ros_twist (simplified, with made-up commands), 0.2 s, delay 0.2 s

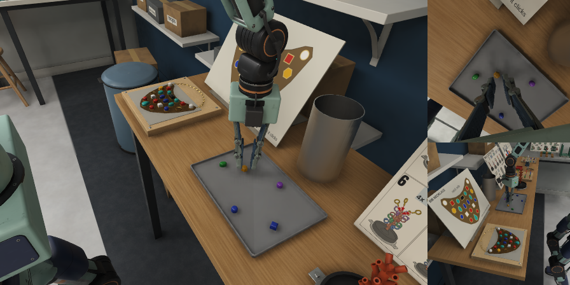R 503 -27 47, 0 0 -100, 78 -62 0, 19. Base. Camera 163 -380 489, 44 64 -63, 83 -56 2

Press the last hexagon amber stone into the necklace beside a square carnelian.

twist: {linear: {x: -0.006, y: 0.004, z: -0.038}, angular: {x: 0.02, y: 0.00, z: -0.03}}
gripper: {position: 0.019}
cmd_vel: {linear: {x: 0.000, y: 0.000}, angular: {z: 0.00}}
